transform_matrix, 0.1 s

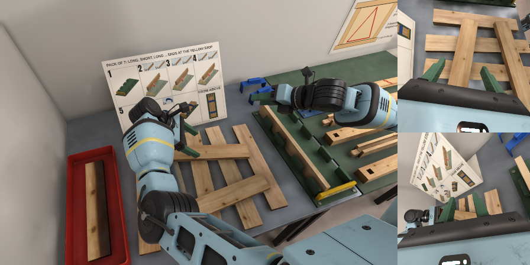R 547 18 202, 71 43 -55, 0 -79 -61, 40. L 533 244 83, -18 -65 -74, -96 27 0, 83. Base. Camera 97 390 699, 60 -22 -77, -33 -94 1
right matrix: 0.702 -0.001 0.712 0.547 -0.438 -0.789 0.431 0.018 0.561 -0.614 -0.555 0.202; gripper: 0.040
left matrix: -0.201 -0.962 -0.184 0.533 -0.710 0.272 -0.650 0.244 0.675 0.000 -0.737 0.083; gripper: 0.083
base: 0.000 0.000 0.000

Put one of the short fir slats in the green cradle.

right matrix: 0.702 -0.001 0.712 0.548 -0.438 -0.789 0.431 0.017 0.561 -0.614 -0.555 0.201
left matrix: -0.200 -0.962 -0.183 0.533 -0.710 0.272 -0.650 0.241 0.675 0.000 -0.738 0.077
